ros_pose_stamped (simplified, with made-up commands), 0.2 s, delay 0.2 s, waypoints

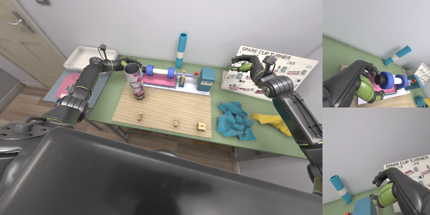R 616 -209 991, 44 71 -55, 89 -41 19, 29, tips 15 25 125, 24 68 126, 6 69 125, -10 41 66, -21 39 59. L 583 287 881, -3 -96 -28, -96 -5 27, 50, tips 15 -14 125, 24 -79 126, 6 -79 125, -12 -70 115, -22 -39 59. Base. Head 14 62. Camera 86 16 1399, 46 12 -88, 25 -97 0
right_pose: {position: {x: 0.6161, y: -0.2093, z: 0.9912}, orientation: {x: -0.716, y: -0.514, z: -0.437, w: 0.179}}
right_gripper: {position: 0.0289}
right_thumb: {thumb_x: 0.0148, thumb_y: 0.0248, thumb_z: 0.1248}
right_index: {index_x: 0.0239, index_y: 0.0685, index_z: 0.1256}
right_middle: {middle_x: 0.0061, middle_y: 0.0689, middle_z: 0.1252}
right_ring: {ring_x: -0.0100, ring_y: 0.0407, ring_z: 0.0662}
right_little: {little_x: -0.0212, little_y: 0.0393, little_z: 0.0594}
left_pose: {position: {x: 0.5827, y: 0.2871, z: 0.8811}, orientation: {x: 0.634, y: -0.487, z: 0.352, w: 0.487}}
left_gripper: {position: 0.0499}
left_thumb: {thumb_x: 0.0151, thumb_y: -0.0144, thumb_z: 0.1247}
left_index: {index_x: 0.0237, index_y: -0.0792, index_z: 0.1256}
left_middle: {middle_x: 0.0061, middle_y: -0.0794, middle_z: 0.1252}
left_ring: {ring_x: -0.0123, ring_y: -0.0697, ring_z: 0.1149}
left_little: {little_x: -0.0216, little_y: -0.0388, little_z: 0.0592}
base: {forward: 0.0000, left: 0.0000, turn_left: 0.000}
head: {pan: 0.248, tilt: 1.078}

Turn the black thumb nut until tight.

right_pose: {position: {x: 0.6159, y: -0.2093, z: 0.9913}, orientation: {x: -0.716, y: -0.514, z: -0.437, w: 0.179}}
right_gripper: {position: 0.0287}
right_thumb: {thumb_x: 0.0156, thumb_y: 0.0246, thumb_z: 0.1239}
right_middle: {middle_x: 0.0061, middle_y: 0.0693, middle_z: 0.1248}
right_little: {little_x: -0.0209, little_y: 0.0393, little_z: 0.0596}
left_pose: {position: {x: 0.5856, y: 0.2877, z: 0.8839}, orientation: {x: 0.597, y: -0.609, z: 0.319, w: 0.414}}
left_gripper: {position: 0.0498}
left_thumb: {thumb_x: 0.0158, thumb_y: -0.0128, thumb_z: 0.1246}
left_index: {index_x: 0.0237, index_y: -0.0795, index_z: 0.1255}
left_middle: {middle_x: 0.0060, middle_y: -0.0801, middle_z: 0.1252}
left_ring: {ring_x: -0.0120, ring_y: -0.0737, ring_z: 0.1177}
left_little: {little_x: -0.0215, little_y: -0.0388, little_z: 0.0592}
base: {forward: -0.0003, left: 0.0003, turn_left: 0.000}
head: {pan: 0.248, tilt: 1.076}
